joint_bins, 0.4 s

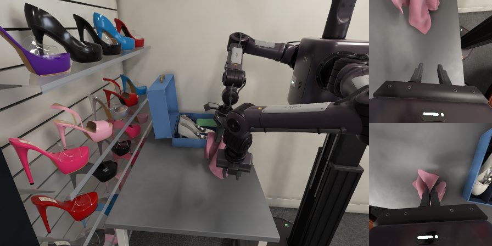R joints 101 10 -114 104 -63 -5 162, 426 22 159, 17 6 -98, 36 -93 1, 3. L joints 91 78 -113 119 -58 8 34, 366 252 141, -3 -38 -93, -100 8 0, 36. Torso joints 809. Base. Camera 436 890 629, 15 -90 -42, -98 -18 2

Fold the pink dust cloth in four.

100 117 119 83 148 107 102 10 127 127 127 127 130 127 127 84 130 128 128 128
